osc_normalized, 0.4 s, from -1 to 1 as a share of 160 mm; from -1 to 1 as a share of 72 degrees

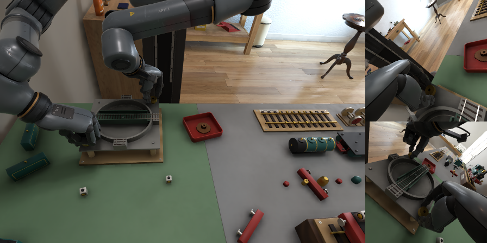R 536 -267 78, -1 1 -100, -6 100 1, 10, tips 16 27 123, 25 63 125, 6 44 74, -13 40 66. L 370 -87 81, 0 -1 -100, 80 -60 0, 13, tips 17 -26 124, 25 -65 125, 6 -45 63, -13 -42 57. Base. Camera 903 -112 510, -68 18 -71, 17 98 9

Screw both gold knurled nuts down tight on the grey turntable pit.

[0.000, -0.015, -0.004, -0.008, 0.004, -0.562, 1.00, 0.000, -0.014, 0.008, -0.003, 0.013, 0.006, 0.000, 0.000, -0.016, 0.000, 0.000, -0.016, 0.009, -0.005, -0.005, 0.001, -0.003, 0.566, 0.60, -0.001, 0.020, 0.000, 0.001, -0.030, 0.001, 0.000, 0.012, 0.043, 0.000, 0.009, 0.028, 0.000, 0.000, 0.000]
